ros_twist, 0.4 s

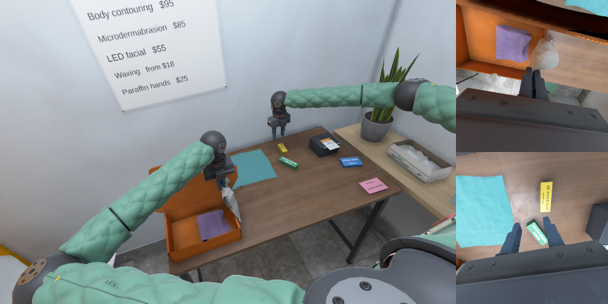R 924 -194 142, 0 0 -100, 4 -100 0, 42. L 654 234 225, 0 0 -100, -9 -100 0, 3. Base. Camera 100 354 856, 74 -22 -64, -38 -92 -12

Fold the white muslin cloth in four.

right_twist: {linear: {x: 0.000, y: 0.000, z: 0.000}, angular: {x: 0.00, y: 0.00, z: 0.00}}
right_gripper: {position: 0.042}
left_twist: {linear: {x: 0.004, y: 0.064, z: -0.057}, angular: {x: 0.00, y: 0.00, z: 0.00}}
left_gripper: {position: 0.000}
cmd_vel: {linear: {x: 0.000, y: 0.000}, angular: {z: 0.000}}
